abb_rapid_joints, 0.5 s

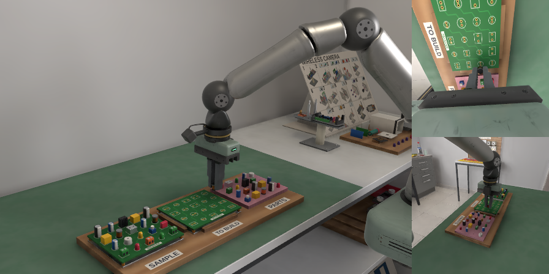R joints -43 38 11 85 -8 58 -34, 414 448 922, 0 -1 -100, 100 0 0, 12. Torso joints 478. Camera -306 1200 1397, 67 -67 -32, -70 -72 3
MoveAbsJ [-43.2,37.8,10.5,85.0,-7.9,58.1,-34.5], vmax, fine, tool0;
g_MoveTo 11.7;
Set_torso [477.5];

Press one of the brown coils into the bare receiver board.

MoveAbsJ [-43.3,38.6,10.5,85.5,-8.1,56.6,-34.2], vmax, fine, tool0;
g_MoveTo 0.0;
